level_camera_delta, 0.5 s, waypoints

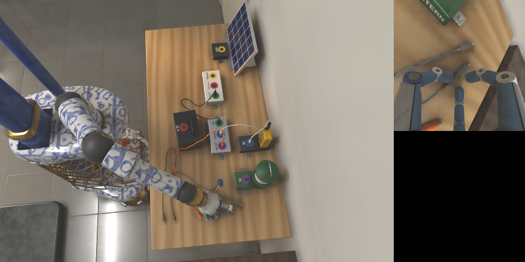R 80 1210 152, 57 81 -13, 22 -30 -93, 25, tips 0 -21 132, 18 10 132, -18 10 133. Base. Camera 2034, -2 93 38, 100 2 0

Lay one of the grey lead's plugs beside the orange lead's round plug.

R513519498500500500500t500500500i500499500m500500500 B500500500
